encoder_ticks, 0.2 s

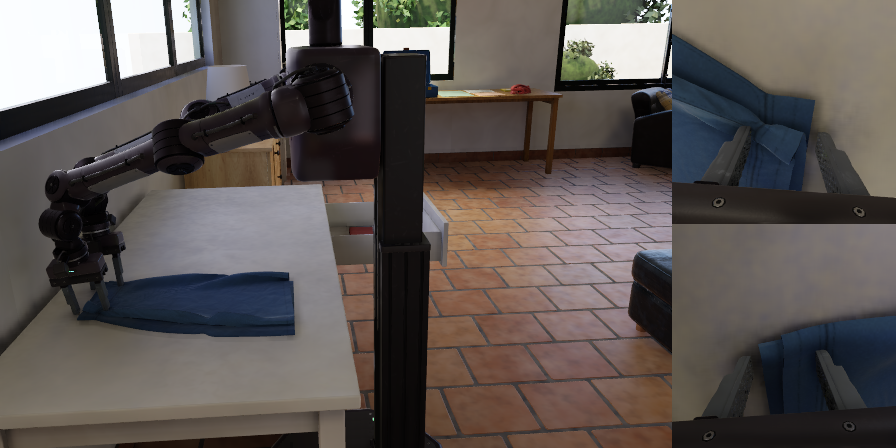R joints 76 -11 -133 16 -60 43 41, 611 -65 193, -10 14 -99, -99 -1 10, 55. L joints 75 -10 -125 14 -66 36 35, 606 70 195, -10 -13 -99, 99 1 -11, 57. Torso joints 760. Base. Camera 119 1299 771, -6 -95 -31, -100 6 -2
2910,1928,530,2227,1366,2533,2519,55,2902,1936,621,2207,1299,2460,2445,57,760,0,0,2048

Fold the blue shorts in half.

2904,1924,510,2222,1383,2547,2534,55,2901,1935,604,2207,1311,2473,2457,56,760,0,0,2048
